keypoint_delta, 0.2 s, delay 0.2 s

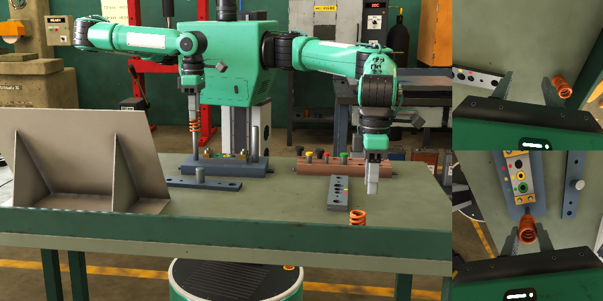R -99 301 1491, 0 100 -1, -17 -1 -99, 32. L 317 380 1067, 0 100 0, -17 0 -99, 55. Base. Camera 474, 0 27 96, 100 2 0

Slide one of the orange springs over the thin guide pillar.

R500559500494500468505501531 L500500500 B500500500
